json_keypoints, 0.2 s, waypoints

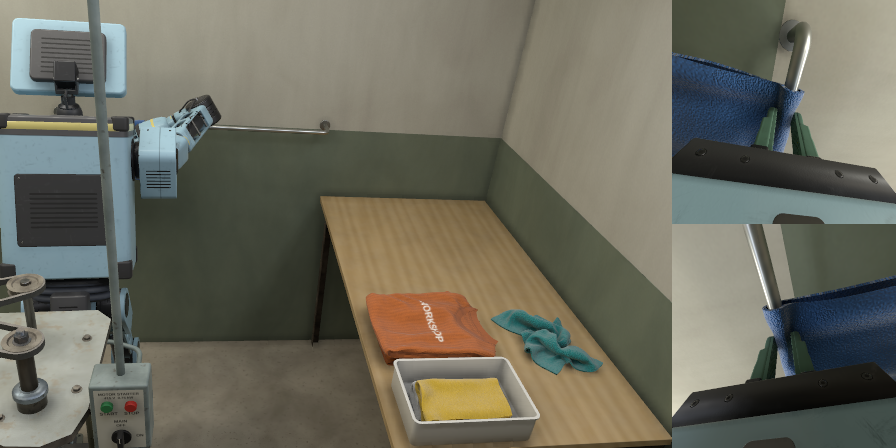R 551 -129 1118, 99 -4 11, 11 1 -99, 21. L 562 42 1118, 99 -8 12, -12 0 99, 21. Base. Camera -1761 -316 1981, 85 -24 -47, -21 -97 11
{"right": {"points": [432.3, -123.6, 1105.2, 549.2, -128.8, 1138.7, 553.7, -128.5, 1098.1]}, "left": {"points": [443.4, 52.2, 1103.9, 559.8, 42.2, 1138.3, 564.6, 42.1, 1097.4]}, "base": [0.0, 0.0, 0.000]}

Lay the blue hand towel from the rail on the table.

{"right": {"points": [431.6, -123.4, 1105.2, 548.5, -128.6, 1137.4, 552.8, -128.4, 1101.9]}, "left": {"points": [442.7, 52.4, 1103.8, 559.3, 42.4, 1135.8, 563.6, 42.3, 1099.8]}}
